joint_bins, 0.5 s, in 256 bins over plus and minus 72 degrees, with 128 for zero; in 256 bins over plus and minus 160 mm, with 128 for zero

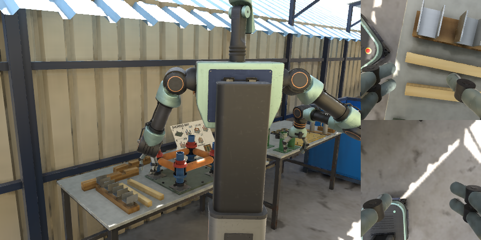R joints -15 57 122 47 -78 117, 420 -388 319, 30 0 -96, 0 -100 0, 73, tips 0 -46 145, 12 45 147, -12 45 147. L joints 7 22 87 12 -105 -131, 411 411 194, -19 16 -97, 62 79 1, 64, tips 0 41 145, 12 -39 146, -12 -40 146. Torso joints 873. Base. Camera -1142 191 827, 98 2 -22, 2 -100 1

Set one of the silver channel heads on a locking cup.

128 128 128 128 128 128 148 128 128 128 128 128 128 128 128 128 114 137 116 125 146 112 131 128 128 128 128 128 128 128 128 128 128 128 128 128
